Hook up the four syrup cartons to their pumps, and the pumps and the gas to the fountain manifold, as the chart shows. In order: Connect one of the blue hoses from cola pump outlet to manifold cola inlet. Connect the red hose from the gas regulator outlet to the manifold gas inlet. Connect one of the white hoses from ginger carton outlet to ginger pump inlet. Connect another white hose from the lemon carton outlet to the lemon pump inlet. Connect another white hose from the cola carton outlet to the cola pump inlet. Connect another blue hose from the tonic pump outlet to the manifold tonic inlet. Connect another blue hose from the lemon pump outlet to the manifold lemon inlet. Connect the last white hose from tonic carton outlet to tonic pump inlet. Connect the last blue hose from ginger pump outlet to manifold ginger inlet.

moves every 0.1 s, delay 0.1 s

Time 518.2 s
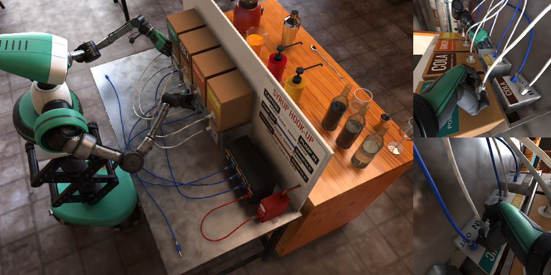C556 R487833521575566506466530589007t516532607i519562609m506545562r490544556l478542551e422813428 L457802589566571525464501593007t518469607i519439607m506455562r490457556l478458551e347806593

R492501498495494489500t501495500m500500507r500499504l500499504 L492501496511499494500r500502506l501501503
R492501498495494489500t501497500i499502500m500500506r500498507l501498504 L492501496512499493500i499497500m500500506r500501504l501502505
R492500498496495489500t501499499m500500506r500500504l501499505 L493501497512499493500i499499500m500500506r501503504l500500503
R493500497496495490500m500499505l500500503 L494501497511499494500r500502503l500500503
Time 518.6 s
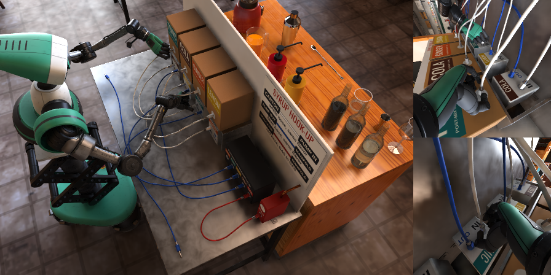C556 R484833521584553509464541584016t517526607i517569608m506544570r490541562l478540555e420814424 L454802588572559537462488592015t517474607i518432608m506456569r490459561l478460556e340808594

R496500498497497494500r500500502l500500503 L496500498507500496500m500501504r500501503l501500502
Lr500500502l501500502
L500499500500500500500r500500502
R500500500500500500500r500499501l501500501 L500500500r500499502l500501501
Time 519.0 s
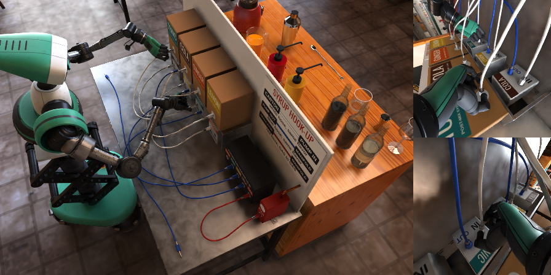C556 R483833520588547511465547581015t517526606i517568608m506544574r490541565l478539559e420814422 L452802588574552542461482590015t517474607i517432608m506457574r490461564l479460558e336809594

hold
Rr500499501 L499499500l500501501
R499500500t500503500i500497500 L499498499t500497500i500503500
Rt500505500i500495500 Lt500495499i500505500
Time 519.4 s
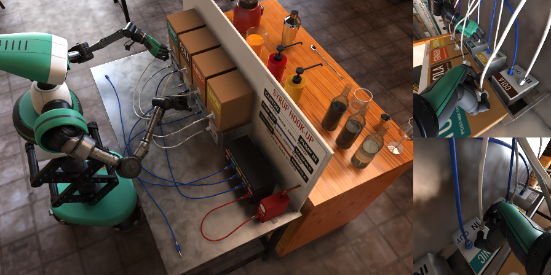C556 R483833520588547511465547581015t517526606i517568608m506544574r490540566l479539559e420814422 L452801587574552542461482590015t517474607i517432608m507457574r490460566l478461559e336809594

R499500500i500495500
Ri500495500 L500500500t500497500i501505500
Ri501495500 Li501505500
Rt501501500i501495500 Lt500499500i501505500
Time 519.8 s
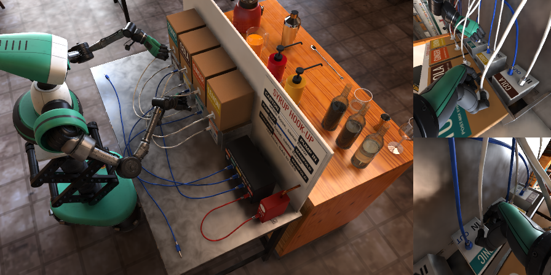C556 R482833520587547511465547581008t517530606i518563608m506544574r490540566l479539559e419815422 L452801587574552542461482590008t517470606i518437608m507457574r490460566l478461560e336809594

Rt501502500i501495500 Lt500498500i500505500
Rt500503500i500495500 Lt500497500i500505500
Rt499504500i500495500 Lt500496500i500505500
Rt500504500i501495500 Lt500496500i500501500
